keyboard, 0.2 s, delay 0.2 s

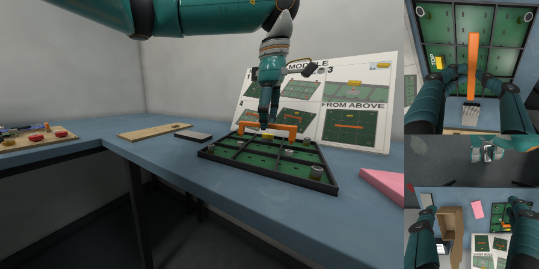R 232 -144 -9, 0 100 0, -84 0 54, 126, tips 0 -75 146, 12 74 147, -12 74 147. L 160 63 337, 2 100 1, -56 2 -83, 11, tips 0 14 144, 12 -13 146, -12 -13 146. Base. Head 33 16. Camera 941, 0 27 96, 100 0 0

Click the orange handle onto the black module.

L> f6 x11
